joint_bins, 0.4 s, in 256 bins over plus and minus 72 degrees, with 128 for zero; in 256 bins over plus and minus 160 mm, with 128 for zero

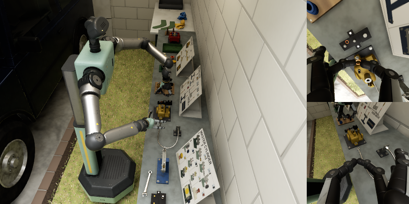R joints 36 69 -70 123 -23 1 140, 432 -109 196, 27 78 -57, 94 -33 0, 0, tips 0 -10 144, 23 91 138, 0 4 146, -23 91 138. L joints 70 48 -89 93 -76 -15 -80, 514 283 117, 2 0 -100, 83 -55 1, 8, tips 0 14 129, 23 -83 143, 0 -11 130, -23 -83 143. Torso joints 918. Base. Camera 491 -1292 1398, -4 76 -65, 100 7 3

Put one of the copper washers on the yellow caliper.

128 128 128 128 128 128 128 0 128 128 128 128 128 128 128 128 128 128 128 128 136 122 117 133 130 130 168 0 128 128 128 128 128 128 128 128 128 128 128 128 128 128 128 128
